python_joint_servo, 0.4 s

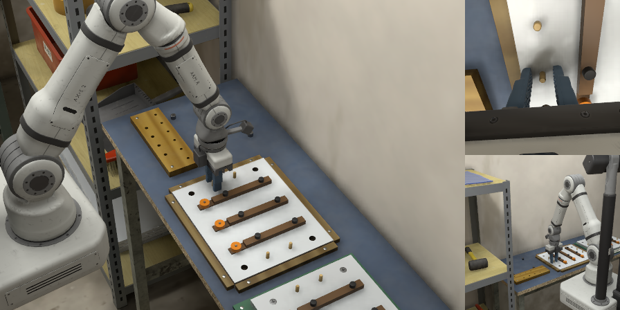R joints 7 31 127 0 22 -2, 470 -49 28, 0 0 -100, -8 -100 0, 26. Torso joints 544. Base. Camera -238 -1203 1344, 41 62 -67, 84 -55 0
arm.servo_j([0.118, 0.536, 2.214, -0.003, 0.392, -0.034])
arm.gripper.move(0.026)
torso.move(0.544)
base.move(0.000, 0.000, 0.000)

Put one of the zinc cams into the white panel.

arm.servo_j([0.110, 0.487, 2.211, -0.003, 0.443, -0.026])
